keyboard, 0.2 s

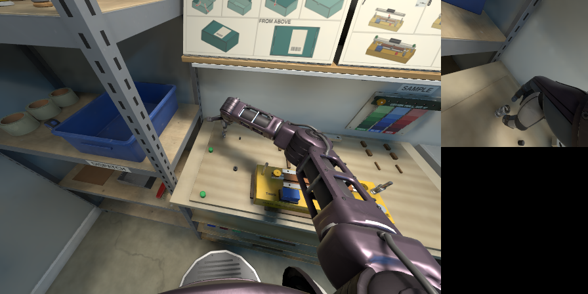R 18 471 528, 0 100 0, -7 0 100, 18, tips 12 18 104, 13 61 106, 5 37 63, -8 34 55, -18 33 50. Base. Camera 545, 0 75 66, 100 0 0

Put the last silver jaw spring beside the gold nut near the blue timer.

> f8
